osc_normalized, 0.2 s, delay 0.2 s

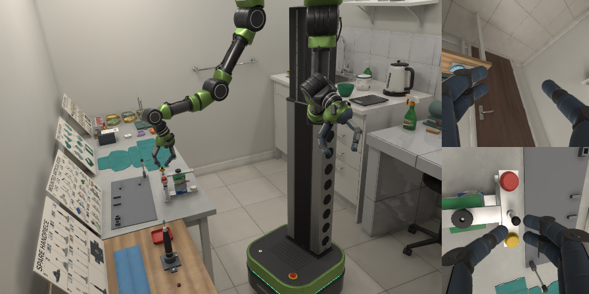R 637 -239 978, 25 -4 -97, 93 -28 25, 18, tips 0 -18 145, 12 18 147, -12 16 146. L 388 562 1228, 41 46 -79, -38 87 31, 67, tips 0 42 145, 12 -42 147, -12 -41 147. Base. Camera 1247 1198 1705, -50 -77 -40, -81 58 -8

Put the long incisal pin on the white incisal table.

[0.017, -0.238, 0.000, -0.159, 0.157, 0.503, 0.70, 0.000, 0.000, 0.000, 0.000, 0.000, 0.000, 0.000, 0.000, 0.000, 0.000, 0.000, 0.000, 0.000, 0.000, 0.000, -0.07, 0.000, 0.000, 0.000, 0.000, 0.000, 0.000, 0.000, 0.000, 0.000, 0.000, 0.000, 0.000]
